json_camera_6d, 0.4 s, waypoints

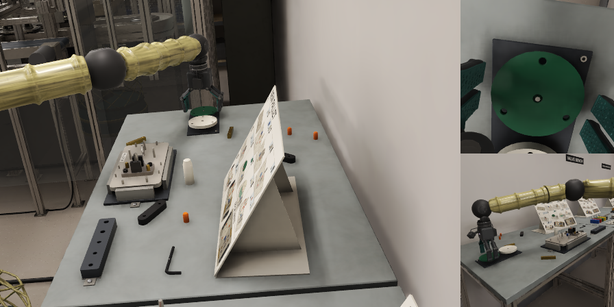R -97 -159 1897, 9 90 42, 99 -1 -17, 111. Base. Camera 672, -8 -90 -42
{"arm": {"position": [-0.097, -0.159, 1.897], "rotation": [0.149, -0.430, 0.891, 0.985, -0.014, -0.171], "gripper": 0.111}, "base": [0.000, 0.000, 0.000]}

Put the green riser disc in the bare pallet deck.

{"arm": {"position": [-0.096, -0.156, 1.898], "rotation": [0.149, -0.430, 0.891, 0.985, -0.016, -0.172], "gripper": 0.111}, "base": [0.000, 0.000, 0.000]}
